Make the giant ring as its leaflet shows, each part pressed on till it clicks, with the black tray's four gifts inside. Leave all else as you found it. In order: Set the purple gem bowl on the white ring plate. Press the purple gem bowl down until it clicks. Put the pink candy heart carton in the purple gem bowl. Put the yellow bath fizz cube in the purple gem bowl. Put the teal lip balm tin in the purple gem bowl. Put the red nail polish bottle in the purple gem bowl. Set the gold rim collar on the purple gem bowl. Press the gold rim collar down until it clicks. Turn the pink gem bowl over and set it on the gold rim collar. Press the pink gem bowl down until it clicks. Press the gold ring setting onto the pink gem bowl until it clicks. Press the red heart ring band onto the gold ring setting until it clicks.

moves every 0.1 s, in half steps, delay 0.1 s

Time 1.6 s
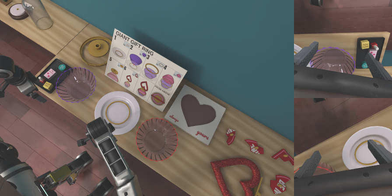C569 R473698277500600500432500574110e506653214 L391684325500600500432500574110e326648302

hold
R500496500 L500496500
R500484500e500484500 L500484500e500484500
R500466500e500466500 L500468500e500466500
R500454500e500456500 L500454500e500456500
R500448500e498454501 L500446500e501450497
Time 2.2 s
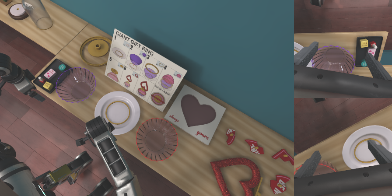C569 R473691277500600500432500574110e506646214 L391677325500600500432500574110e326641302

R500450500e498454501 L500450500e501452497
R500456500e500456500 L500456500e500458500
R500462500e500458500 L500462500e500460500
R500462500e500460500 L500462500e500462500
R500462500e500462500 L500462500e500462500
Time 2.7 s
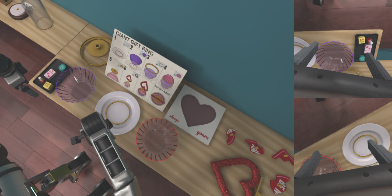C569 R473679277500600500432500574110e506634214 L391665326500600500432500574110e326629301

R500470500e503466501 L500470500e499466503
R500484500e503478501 L500484500e497480504
hold
hold
hold
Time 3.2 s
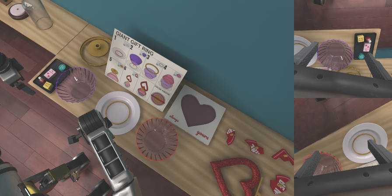C569 R473675277500600500432500574110e506630214 L391661326500600500432500574110e326625302

hold
hold
B506500505
B518500517
B534501532
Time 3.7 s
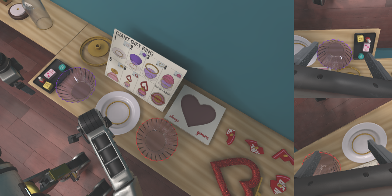C569 R473674280501600500431500572110e508630218 L391660327500600500431500572110e326625302

R500502504 L502502503 B546502544
R500502504 L499502503 B553502550
B553502550
B547502544
B535502534
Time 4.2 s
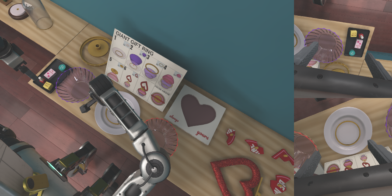C569 R477675312500600500419500559110e522630256 L388661343500600500419500559110e328625307

B520501520
hold
R500498496 L501498497
hold
hold
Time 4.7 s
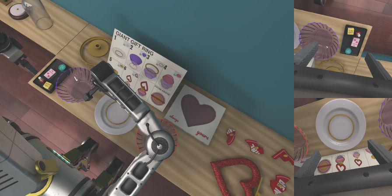C569 R477675317500600500417500556110e524630264 L387660346500600500417500556110e328625308

hold
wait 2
L501500502
L501500506504502500500
L502502512511504499500e497500495
L504502520516504496500e496500493
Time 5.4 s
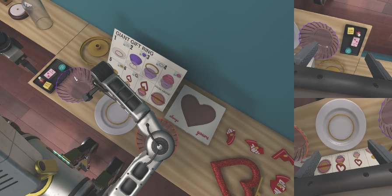C569 R477675318500600500417500556110e524630264 L387661347500600503418499557110e328625307

L507500528520506496500e495498491
L509498536526510497500e494498490
L510496543532514496500e493502488
L512490546537516496500e491502484
L513484552542520497500e489500481
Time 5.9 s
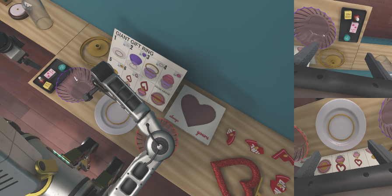C569 R477675318500600500417500556110e524630264 L389660356505596526423487563110e327625304

L516476553547524499500e488500479
L519466554553528500500e486504476
L522456552557532500500e486508476
L528448546560536505500e485506474
L532438537565540510500e485508474
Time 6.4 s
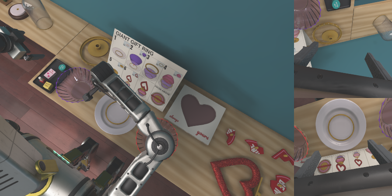C569 R477675318500600500417500556110e524630264 L394651371518574565441455567110e323625298

L535428531569544512500e484514472
L536418523572546519500e484518475
L537410516578546525500e485520481
L536408507582546532500e485524485
L533410498587544541500e488528491
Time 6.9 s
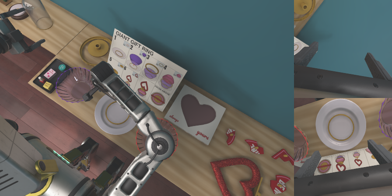C569 R477675318500600500417500556110e524629264 L404630377543524587478409536110e319630292

L532418487590540546500e490530494
L534432474593536551500e490530499
L535450460595532555500e491530500
L536470450594530558500e492530502
L537494443594530562500
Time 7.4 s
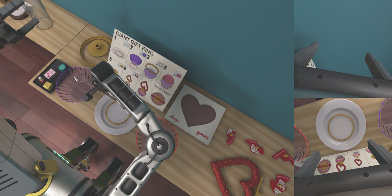C569 R477675318500600500417500556110e524630264 L413612370572483568524415453110e317638292

L535520439594528562500
L531544437592528563500
L526564440591530564500
L520584445586530564500e499522507
L509598451581532563500e500524509
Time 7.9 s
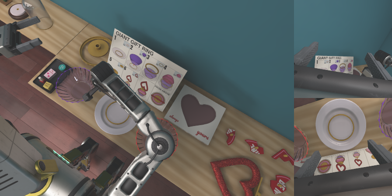C569 R477675318500600500417500556110e524630264 L421622354595491529529503404110e316645293

L496610461576534563500e500524509
L486616471571534561500e500522509
L475618480565536560500e500520509
L464614485558536559500e499518507
L455608493552534556500e502514508
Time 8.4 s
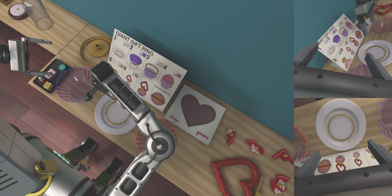C569 R477675318500600500417500556110e524630264 L418653346593536505478567429110e316651295

L449602499545534553500e504514511
L445592503538534552500e503514514
L442580507532532549500e502510512
L442570507526528543500e502510508
Re499504503 L444558506520524539500e502512508
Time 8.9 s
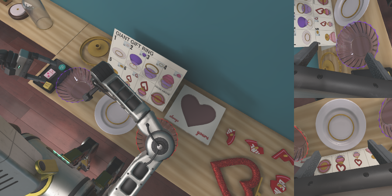C569 R477675318500600500417500556110e524630264 L403678346567574500429564471110e316655297

L449546508516522537500e501508506
L454538507513520532500e504504507
L460530506509516525500e503506505
L469520506508512518500e502506503
L479514503505508513500e501502502
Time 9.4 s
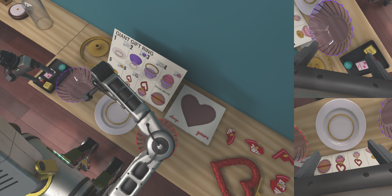C569 R477675318500600500417500556110e524630264 L390689348543590501410543493110e317657298

L488508502502504508500e501502502
L494504501500502504500
hold
hold
R519502480502500503460 L513528499500500500460
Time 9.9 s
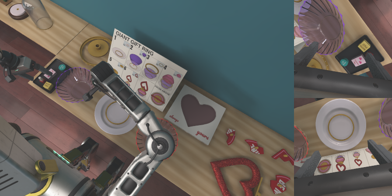C569 R477675318500600500417500556110e524630264 L388691348538592501408538497110e317657298

R540502457504500507460 L525558500500500500460
R557504443506500510460 L533578498500500500460
R561504436506498510460e572514416 L536586498500500500470
R563504433506498510460 L534582499
R565502432506500510469 L528568501
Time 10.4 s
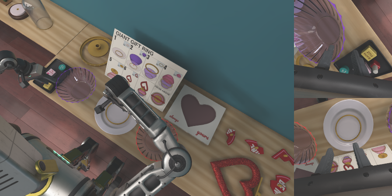C569 R490676304493600505417491555021e541634245 L396709348538592501408538497040e319655303

R565504432506500510500 L519548501
R563504433506500510500 L512530500
R565504432506500510500 L504514500
R564502434506498510500 L502502499502500499460
R553502443505498509500e512520406
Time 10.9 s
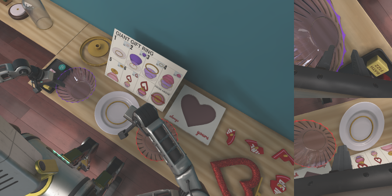C569 R507677286483598512418479554000e552643216 L399719348538592501408538497040e320655306

R540502457504500507500e503510427
R521502477502500503500e501508461
R508500493
hold
hold
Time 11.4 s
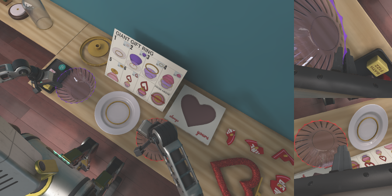C569 R515677278478597514419474553000e552645206 L399718348539592501408539497004e320655306

hold
hold
L504470500
L514444497
L544444485500508500500
L575462470500516500500
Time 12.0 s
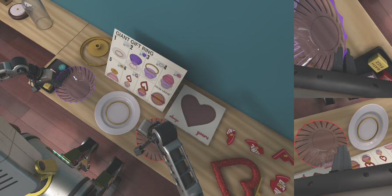C569 R515677278478597514419474553000e553645206 L402711347538593501408538498004e322655308

L591482463499520498500
L595496461499520498500
L596502463499520498500
Re500502500 L598500462499520498500e573494574
L598500462499520498500
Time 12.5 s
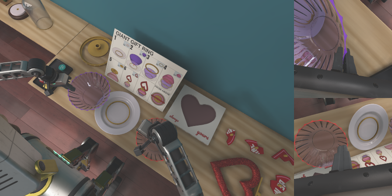C569 R515677278479597514419474553000e553645206 L427708337537593494409538515004e338654329

L596500463502520499500
L595502461501520497500
L593502462499520498500
L576508469499518498500e583496534
L556514478499514498500
